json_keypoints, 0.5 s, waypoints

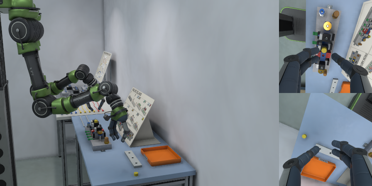R 471 -478 956, -1 1 -100, -52 86 1, 29, tips 0 -23 145, 12 23 147, -12 22 147. L 433 -11 986, 0 -1 -100, 100 5 0, 29, tips 0 23 145, 12 -23 147, -12 -23 147. Base. Camera 174 -1782 1453, 29 94 -21, 96 -29 0
{"right": {"points": [472.0, -479.2, 1076.2, 483.9, -498.4, 955.8, 458.7, -456.6, 956.5], "thumb": [0.0, -23.2, 145.4], "index": [11.5, 23.1, 146.8], "middle": [-11.5, 22.2, 146.7]}, "left": {"points": [432.4, -10.4, 1106.3, 457.0, -9.9, 986.3, 408.5, -12.5, 986.2], "thumb": [0.0, 22.9, 145.4], "index": [11.5, -22.8, 146.8], "middle": [-11.5, -22.7, 147.1]}, "base": [0.0, 0.0, 0.000]}

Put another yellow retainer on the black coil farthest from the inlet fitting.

{"right": {"points": [526.2, -566.0, 988.6, 534.9, -589.0, 868.6, 517.5, -543.0, 868.6], "thumb": [0.0, -23.5, 145.5], "index": [11.5, 23.2, 146.9], "middle": [-11.5, 22.8, 147.0]}, "left": {"points": [419.1, 130.9, 1161.6, 442.2, 138.5, 1041.5, 395.6, 122.2, 1041.7], "thumb": [0.0, 23.7, 145.4], "index": [11.5, -23.8, 146.7], "middle": [-11.5, -23.2, 147.0]}, "base": [0.0, -0.4, 0.000]}
